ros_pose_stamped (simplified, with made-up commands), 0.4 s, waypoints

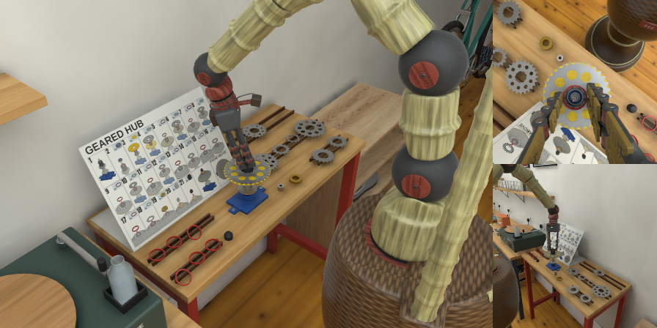R 483 -128 163, -25 -17 -95, -41 91 -5, 39. Base. Camera 55 821 919, 33 -73 -60, -91 -41 -1
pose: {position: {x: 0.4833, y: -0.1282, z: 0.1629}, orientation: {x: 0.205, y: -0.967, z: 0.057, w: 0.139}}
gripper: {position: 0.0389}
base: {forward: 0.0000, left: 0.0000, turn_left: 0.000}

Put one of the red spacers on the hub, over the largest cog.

pose: {position: {x: 0.4840, y: -0.1293, z: 0.1614}, orientation: {x: 0.207, y: -0.967, z: 0.041, w: 0.143}}
gripper: {position: 0.0286}
base: {forward: 0.0001, left: -0.0001, turn_left: 0.000}
